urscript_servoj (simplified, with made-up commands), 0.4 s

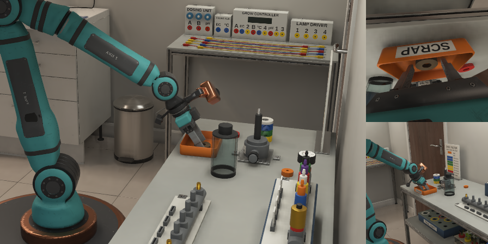R joints -24 -17 139 -5 25 8, 502 187 22, 51 19 -84, -34 94 0, 68. Camera 1161 -1556 767, -36 87 -34, 92 39 2
servoj([-0.4167, -0.3012, 2.4284, -0.0869, 0.4392, 0.1383])
rq_move(97)

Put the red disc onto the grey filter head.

servoj([-0.4518, -0.3079, 2.3213, -0.0280, 0.5535, 0.0503])
